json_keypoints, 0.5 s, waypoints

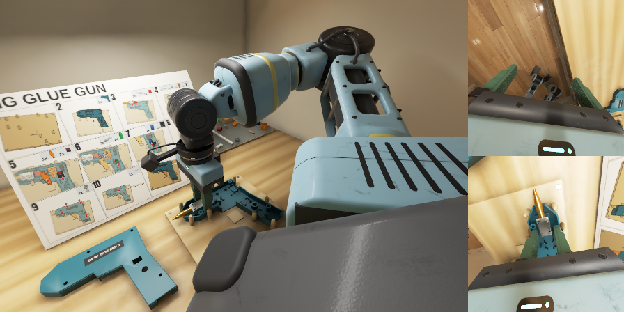R 371 -356 38, 0 0 -100, 85 -52 0, 30. L 455 252 167, 0 0 -100, 41 -91 0, 110. Base. Head -70 34. Camera 197 -84 368, 28 -78 -55, -94 -34 0
{"right": {"points": [371.2, -356.1, 157.9, 349.8, -343.2, 37.8, 392.7, -369.7, 37.9]}, "left": {"points": [455.2, 252.5, 286.5, 482.0, 193.0, 166.6, 428.7, 311.6, 166.4]}, "base": [0.0, 0.0, 0.000], "head": [-1.226, 0.585]}

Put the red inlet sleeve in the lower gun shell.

{"right": {"points": [372.4, -356.2, 194.5, 353.4, -344.9, 74.4, 391.5, -368.4, 74.6]}, "left": {"points": [455.4, 252.4, 286.5, 482.1, 192.9, 166.6, 428.8, 311.5, 166.4]}, "base": [0.0, 0.1, 0.000], "head": [-1.225, 0.585]}
